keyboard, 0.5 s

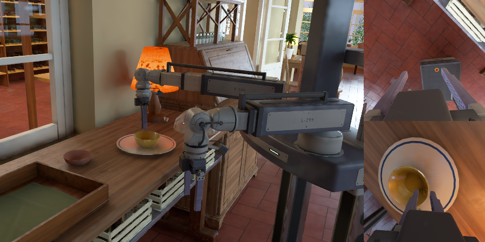R -148 502 1503, 7 97 -21, -30 23 93, 26. L 56 508 881, 0 100 0, -31 0 95, 80. Camera 586, 2 30 96, 100 -5 0

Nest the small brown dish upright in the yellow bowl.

R> a45 f2 s23 i2 j1 z32
